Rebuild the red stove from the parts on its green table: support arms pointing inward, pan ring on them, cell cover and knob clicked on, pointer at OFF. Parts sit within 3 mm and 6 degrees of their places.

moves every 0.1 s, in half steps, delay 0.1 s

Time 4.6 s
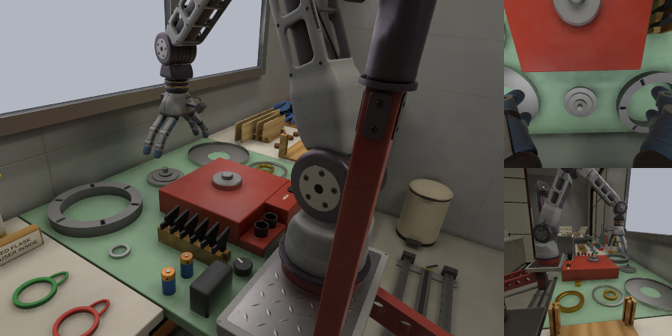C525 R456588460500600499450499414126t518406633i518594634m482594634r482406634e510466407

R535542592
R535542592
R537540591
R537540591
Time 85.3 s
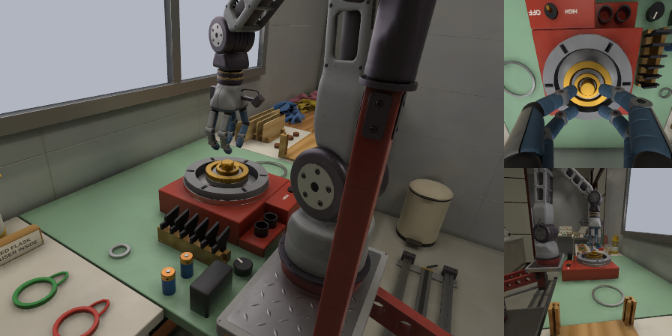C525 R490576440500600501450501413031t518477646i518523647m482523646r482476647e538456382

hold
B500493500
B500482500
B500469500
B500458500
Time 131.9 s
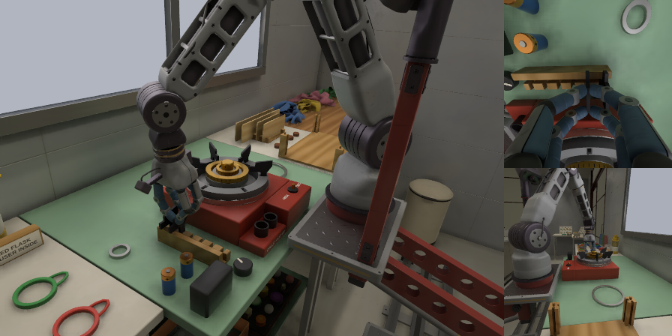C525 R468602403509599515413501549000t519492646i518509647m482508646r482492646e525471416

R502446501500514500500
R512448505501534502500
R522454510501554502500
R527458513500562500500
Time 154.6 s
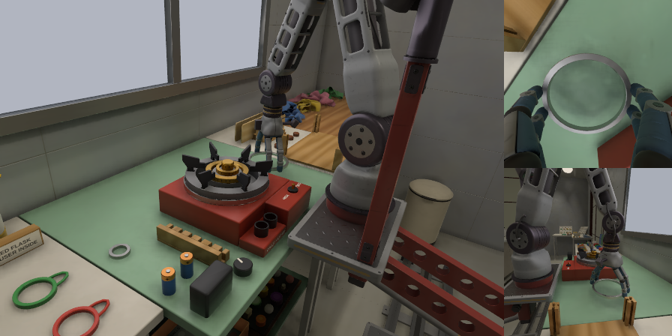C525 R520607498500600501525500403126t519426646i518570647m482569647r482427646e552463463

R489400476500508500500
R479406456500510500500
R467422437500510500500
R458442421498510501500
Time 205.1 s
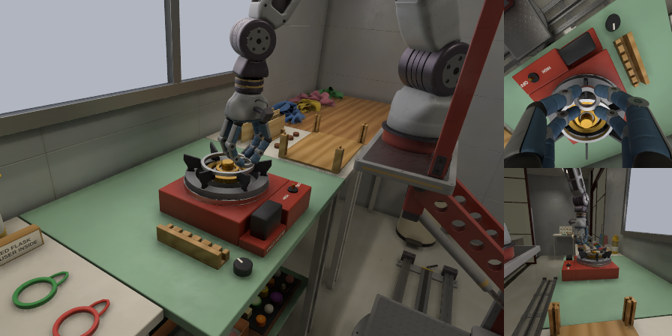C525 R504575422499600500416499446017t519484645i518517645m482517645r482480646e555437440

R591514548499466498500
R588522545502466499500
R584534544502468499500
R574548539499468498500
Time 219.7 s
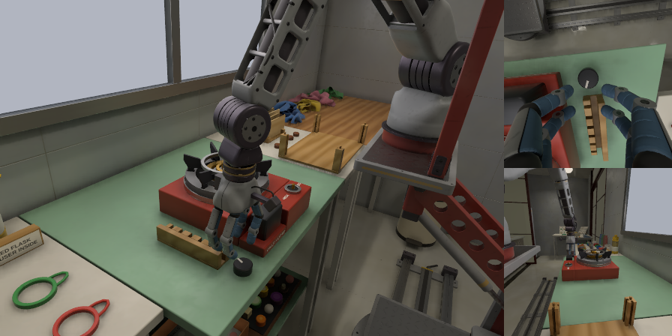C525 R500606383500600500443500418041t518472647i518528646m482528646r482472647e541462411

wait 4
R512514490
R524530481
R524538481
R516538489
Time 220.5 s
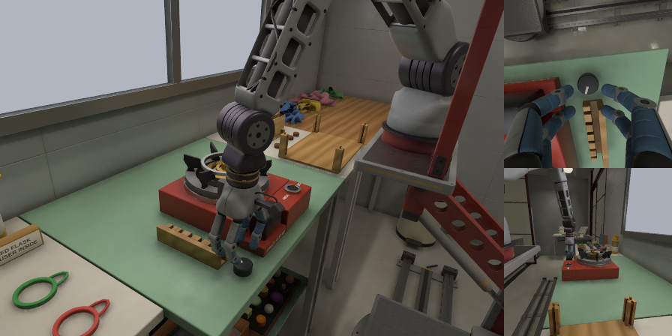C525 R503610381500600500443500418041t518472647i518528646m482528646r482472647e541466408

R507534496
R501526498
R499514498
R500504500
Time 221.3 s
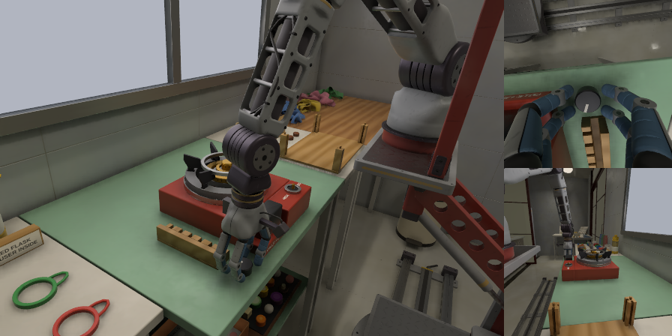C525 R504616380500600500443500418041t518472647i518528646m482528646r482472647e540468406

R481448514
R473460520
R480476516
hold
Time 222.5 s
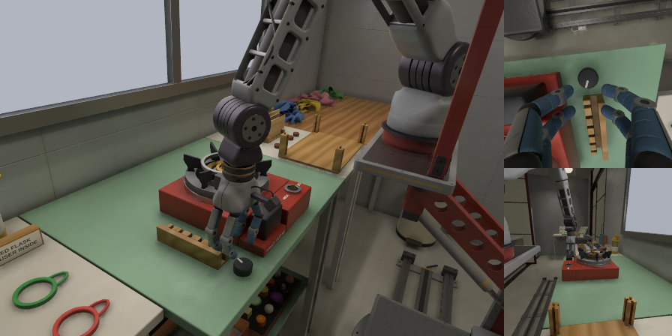C525 R500606383500600500443500418041t518472647i518528646m482528646r482472647e541462411

R524530481
R524538481
R515538487
R508534493
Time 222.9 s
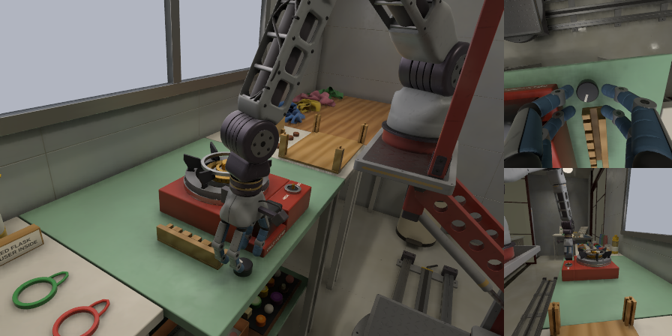C525 R504613380500600500443500418041t518472647i518528646m482528646r482472647e540467407

R504526499
R500514500
hold
hold
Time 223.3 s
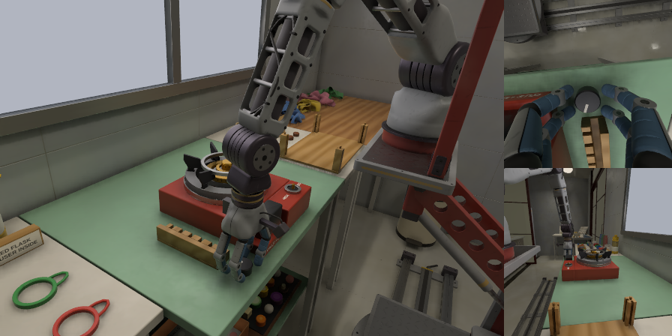C525 R504617380500600500443500418041t518472647i518528646m482528646r482472647e539470406

R500500500500498500500
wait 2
Rt500502500i500499500m500499500r500502500
Rt500506500i500495500m500495500r500506500
Rt500509500i500492500m500492500r500509500
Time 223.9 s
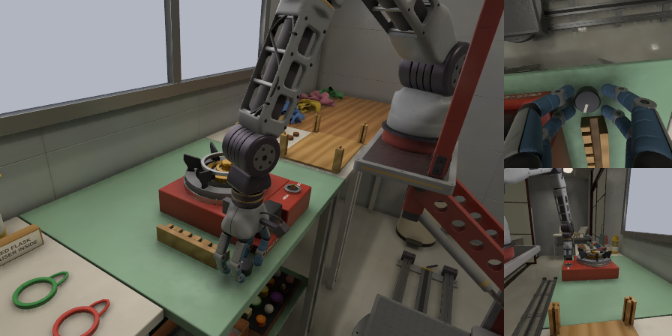C525 R504617380500600500443500418039t518473647i518528646m482528646r482472647e539470406

Rt500510500i500489500m500489500r500511500
Rt500511500i500488500m500489500r500511500
Rt500505500i500495500m500494500r500506500
Rt500505497i500493497m500493497r500508497
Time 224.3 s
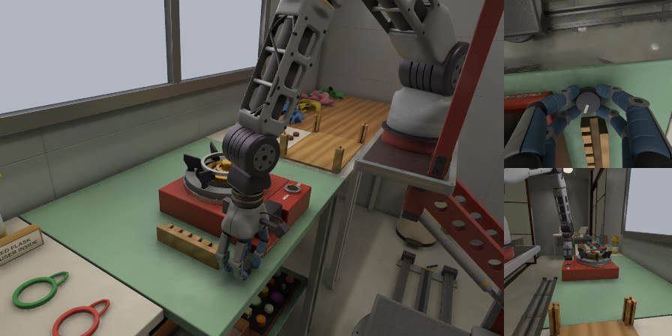C525 R504616380500600500443500418021t519482648i518519647m482519647r482482647e539470406

Rt500515492i500478489m500478489r500522489
Rt500525486i500465480m500465480r500535479
Rt500527486i500463478m500463478r500537477
R500496500t499525487i500464479m500465480r500536478
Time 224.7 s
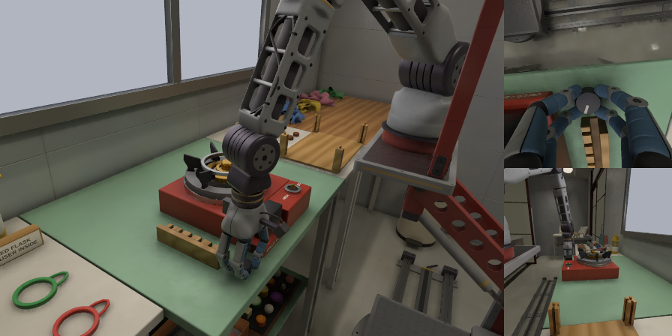C525 R504617380500600500443500418016t519485645i518517646m482517645r482484646e539470406

R500484500t498523488m500465480
R500468500i500464480r500536479
R500452500
R501438502
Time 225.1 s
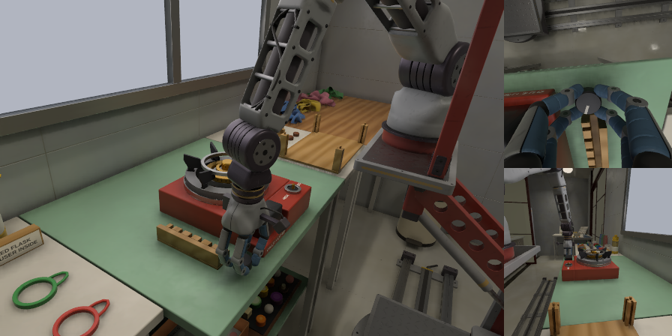C525 R504612380500600500443500418014t520487645i518517645m482516645r482485645e542465407

R501420502500504500500
R505412509500508500500
R519420536500524500500
R534434567500542500500
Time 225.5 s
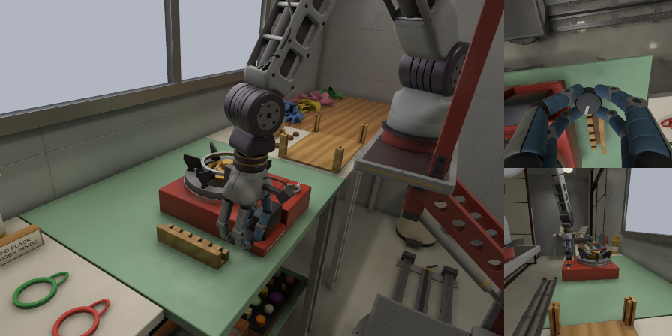C525 R505597381500600500441500419014t520487645i518517645m482516645r482485645e547455412

R544446585500550500500
R545454589499550498500
R545460591501550498500
R548464592502550499500
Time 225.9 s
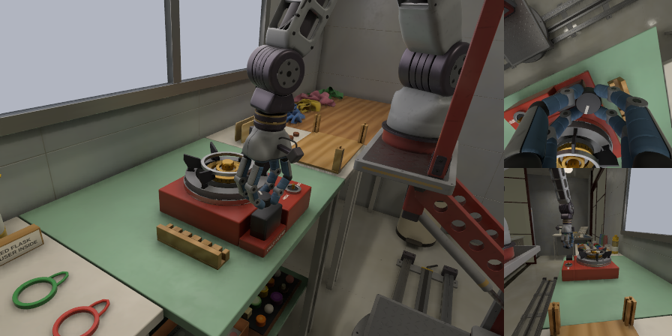C525 R514583400500600499415499448014t520487645i518517645m482516645r482485645e558438428

R548472594502550499500
R549480596500550500500
R549494598500550500500
R549508596501550498500
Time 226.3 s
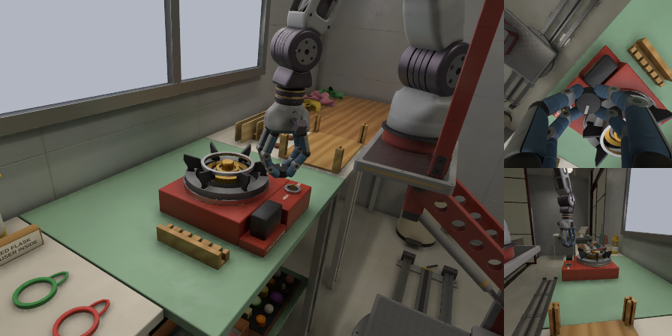C525 R525577421499600499401499484014t520487645i518517645m482516645r482485645e566430440

R541534582501548498500
R533556563500544500500
R519564538500534500500t498522489i501464480m501464480r501536479
R509554516502522499500i501464480m501464480r501536479
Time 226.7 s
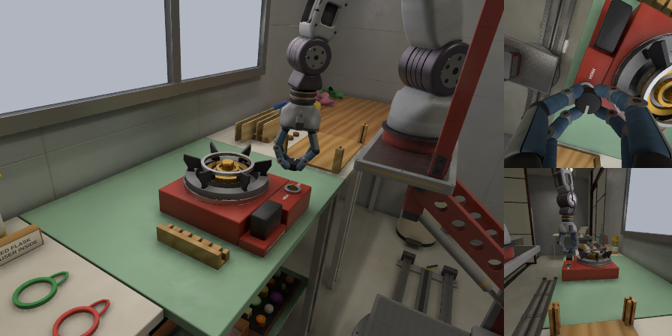C525 R533584436500600499401500515014t520487645i518517645m482516645r482485645e562432445

R503532503502512499500i501464480m501464480r501536479
Ri501464480m501465480r501536479
Ri501464480m501465480r501536479
Ri502464480m502465480r502536479
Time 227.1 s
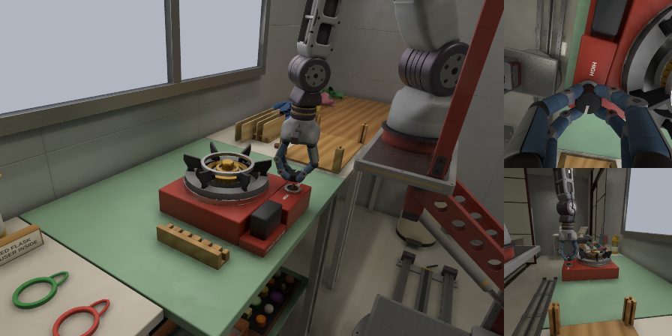C525 R534592438500600500404500526014t520486645i518517645m482516645r482485645e554437444

Ri502464480m502465480r502536479
Ri502464480m502465480r502536479
Ri502464480m502465480r502536479
Ri502464480m502465480r502536479
Ri502464480m502465480r502536479
Ri502464480m502465480r502536479
Ri502464480m502465480r502536479
Rt497522489i502464480m502465480r502536479
R500502500i502464479m502465480r502536479
R500508500i502464480m502465480r502536479
R502516499500498500500i502464480m502465480r502536479
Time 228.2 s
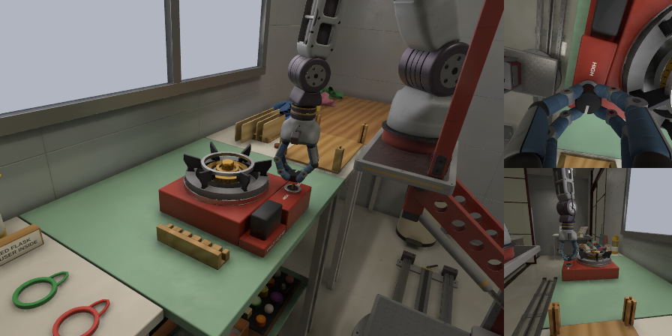C525 R534592438500600500403500526015t519486645i518516645m482516645r482485645e553437443

R502518499i502464480m502465480r502536479
R502520499i502464479m502465479r502536478
R500522500i502464479m502465479r502536478
R501526502i502464479m502465480r502536479
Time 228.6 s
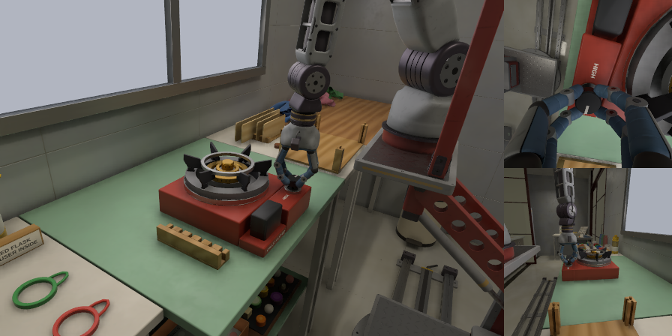C525 R534596438500600500403500525015t519486645i518517645m482516645r482485645e550439442

R501516502i502464480m502465480r502536479
Rt499524487
hold
hold
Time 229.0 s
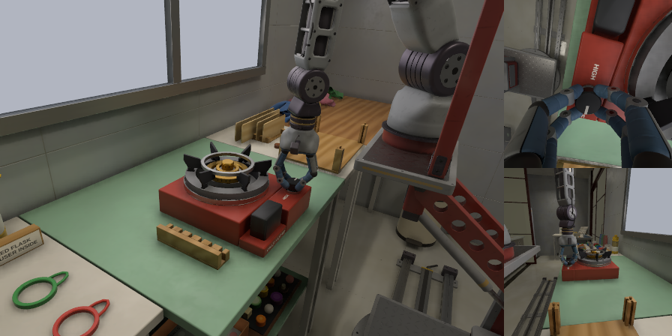C525 R534598438500600500403500525014t520486645i518516645m482516645r482484645e548441442

R501514502
R501520502
R501524502
R501528502
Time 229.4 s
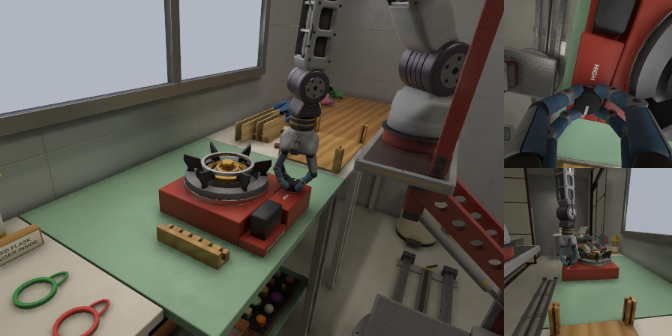C525 R534598438500600500403500525014t520487645i518516645m482516645r482484645e548442442

R501530502
hold
hold
R502514501
R502504501
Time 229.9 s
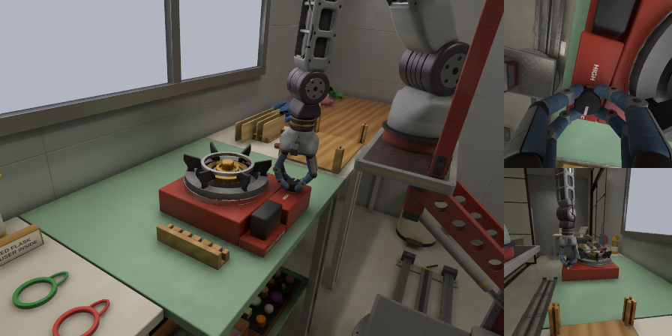C525 R534598438500600500403500525014t521487645i518516645m482515644r482484645e547442442

R502500501
R501498502
hold
hold
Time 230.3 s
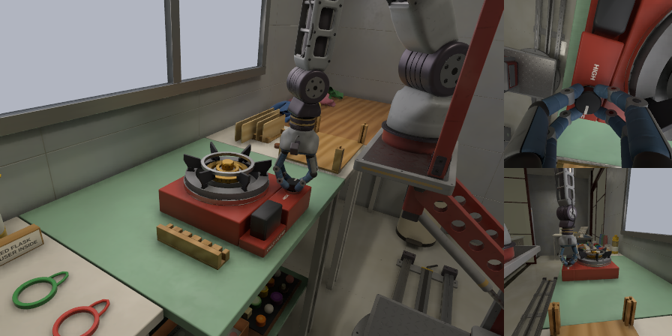C525 R534598438500600500403500525014t521487645i518516645m482516645r482484645e548442442

R501498502
R501496502
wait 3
R501500502t499512495i500480492m500481492r500519492
R501502502t500501500i500499500m500499500r500501500
Rt500499500i500501500m500501500r500499500
hold
Rt500500499m500500499
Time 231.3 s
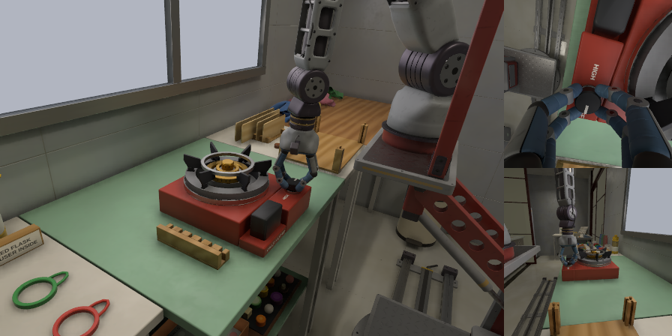C525 R534598438500600500403500525019t521484645i518519646m482518645r482482646e548442442

Rt499500500i500500499m500501500r500500499
Rt499495500i500504500m500505500r500496500
Rt498488501i500510501m500511501r500490501
Rt498486501i500511501m500513501r500488501
R500498500t498491501i500507501m500507501r500493501
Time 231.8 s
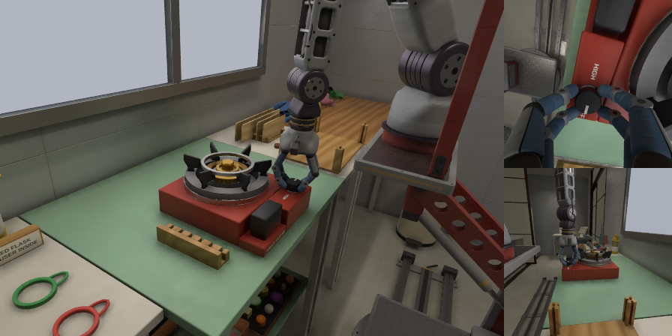C525 R534598438500600500403500525037t519474646i518526646m482526646r482474646e548442442

R500484500t499498501i500502501m500502501
R502468501i500499500
R504456505
R505456509
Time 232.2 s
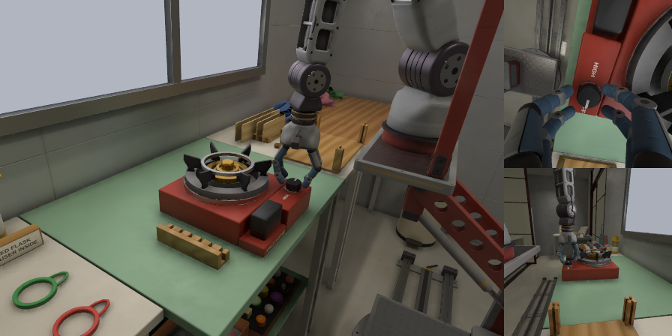C525 R535592438500600500403500525041t519472647i518528647m482528647r482471646e554437444

R504472507
hold
R500500500
hold
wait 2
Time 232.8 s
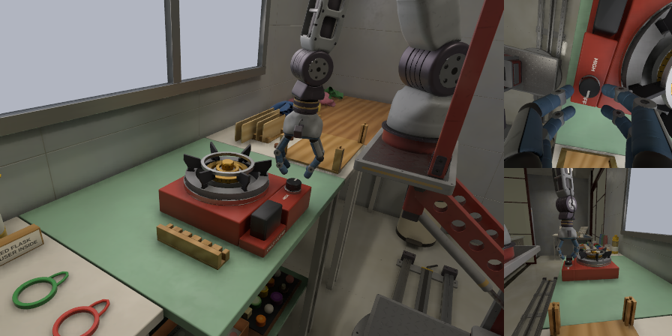C525 R535589439500600500403500525040t519472647i518528646m482528647r482471646e558434445

hold
R482474516500496500500t500504500i500497500m500496500r500503500
R460448535500492500500t500508500i500493500m500493500r500506500
R440448553498490501500t500511500i500490500m500490500r500510500
R427464563500488500500t500506500i500489500m500489500r500511500
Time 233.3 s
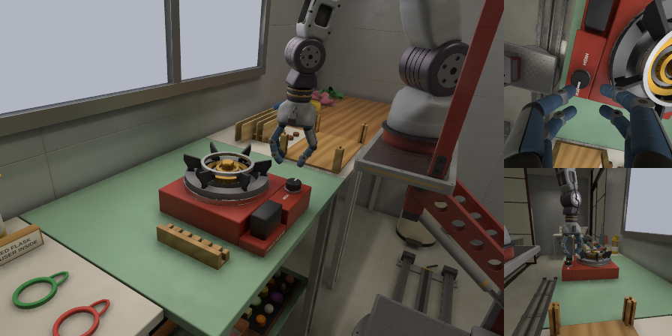C525 R528581446500600499402500520028t519479647i518523646m482523647r482476646e563430452

R420476569502488499500t500506500i500495500m500495500r500506500
R420482569502490501500t500504500i500495500m500495500r500505500
R419492572501490502500t500504499i500496499m500496499r500504499
R419502572500488500500t500512495i500483494m500483493r500516494
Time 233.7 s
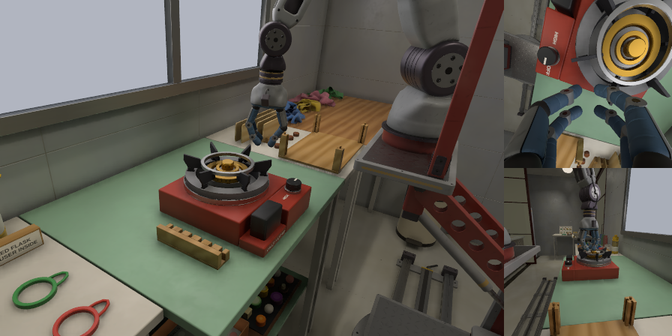C525 R510577461500600499401500512014t519485647i518515646m482515647r482484646e558432461

R420516569500488500500t500501500i500499500m500499500r500502500
R425526566502490501500t500505498i500493497m500493497r500507497
R438542553502490501500t500494502i500507503m500507503r500494503
R455556538500490500500t500496501m500505502
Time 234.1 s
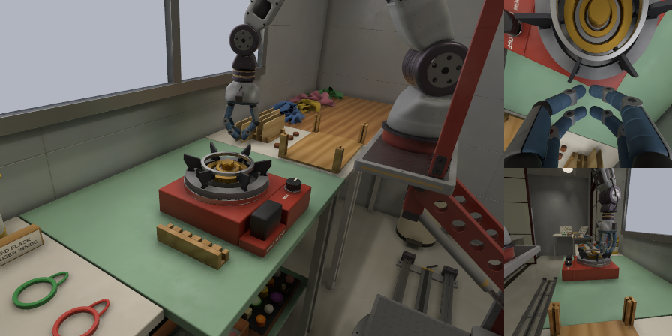C525 R494582475500600500400500504002t519490645i518508644m482508644r482491644e547441469

R475560520
R492556507501498502500
R500546500
R500534500
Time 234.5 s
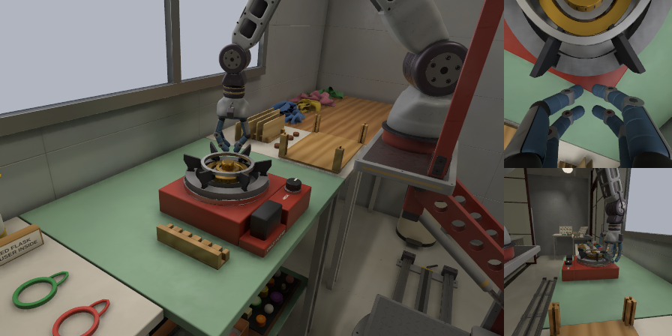C525 R491593477500600499400500501012t519486646i518514646m482514646r482486646e539448471

R500518500
hold
hold
hold
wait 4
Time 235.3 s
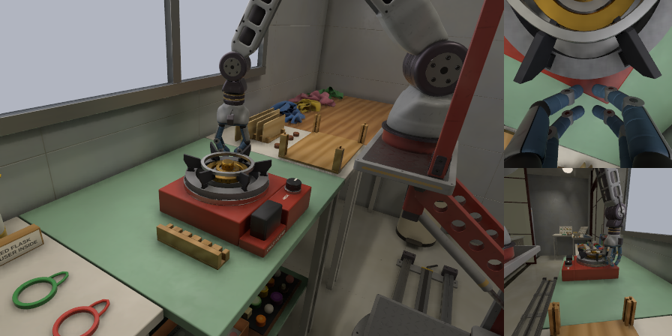C525 R491597477500600500400500501012t519486646i518514646m482514646r482486646e536451471

hold
R500500492
R500500485
R500500485
R502500491
R501500496
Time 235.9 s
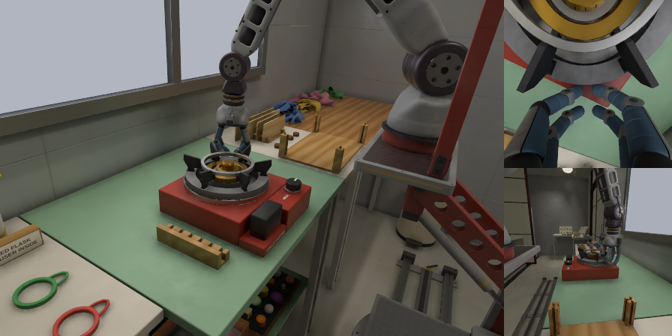C525 R491597475500600500400500501012t519486646i518514646m482514646r482486646e536451470

hold
R499500511
R499500519
R500500515
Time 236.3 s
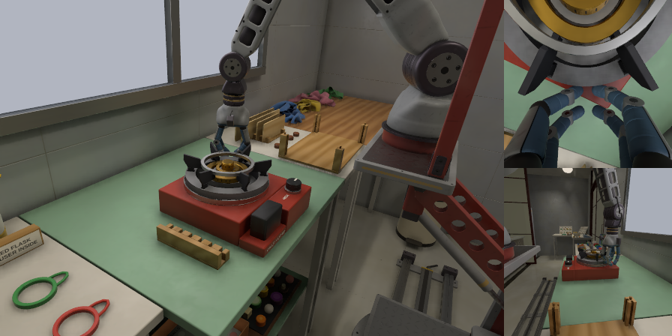C525 R491597475500600500400500501012t519486646i518514646m482514646r482486646e536451470

hold
R501500502
hold
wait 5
R500500492
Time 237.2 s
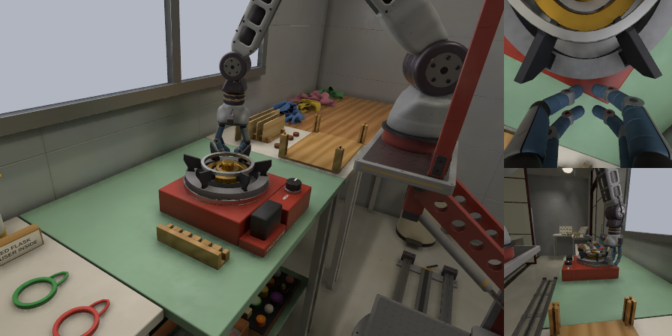C525 R491597477500600500400500501012t519486646i518514646m482514646r482486646e536451471

R499500484
R499500484
R501500489
R500500494
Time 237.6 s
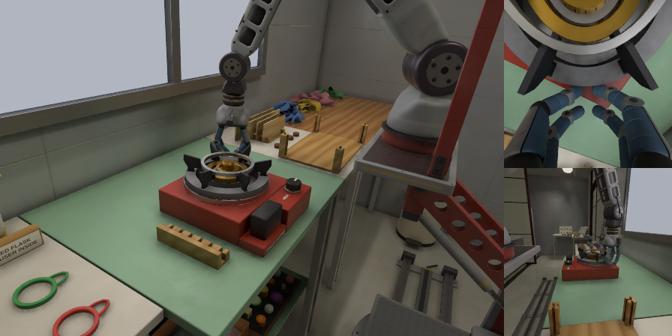C525 R491597474500600500400500501012t519486646i518514646m482514646r482486646e536451469

hold
hold
R499500498
hold
R501500498
hold
R499500498
Rt500501501
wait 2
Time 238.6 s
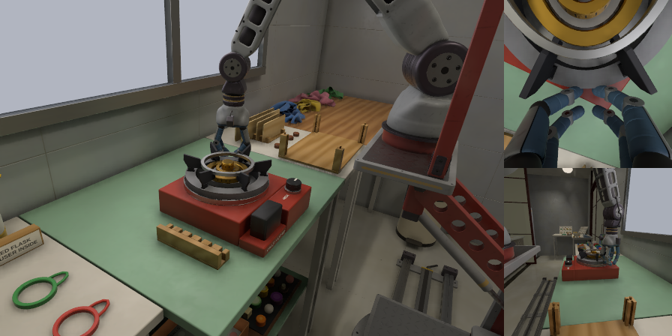C525 R491597474500600500400500501012t518486647i518514647m482514646r482486646e536451469

hold
R501500496
hold
Rt501500499i500501500
R499500498
